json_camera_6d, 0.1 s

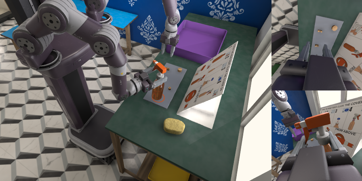R 118 -83 877, 85 -41 34, 53 69 -50, 76. L 191 -227 1055, 0 66 75, 88 36 -32, 46. Base. Camera 814, 0 -65 -76
{"right": {"position": [0.118, -0.083, 0.877], "rotation": [0.028, -0.599, -0.800, 0.532, 0.687, -0.495], "gripper": 0.076}, "left": {"position": [0.191, -0.227, 1.055], "rotation": [0.480, -0.663, 0.575, 0.877, 0.361, -0.316], "gripper": 0.046}, "base": [0.000, 0.000, 0.000]}

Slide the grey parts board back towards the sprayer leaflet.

{"right": {"position": [0.132, -0.102, 0.892], "rotation": [0.039, -0.594, -0.804, 0.554, 0.682, -0.477], "gripper": 0.073}, "left": {"position": [0.199, -0.255, 1.061], "rotation": [0.480, -0.665, 0.572, 0.877, 0.364, -0.313], "gripper": 0.046}, "base": [0.000, 0.000, 0.000]}
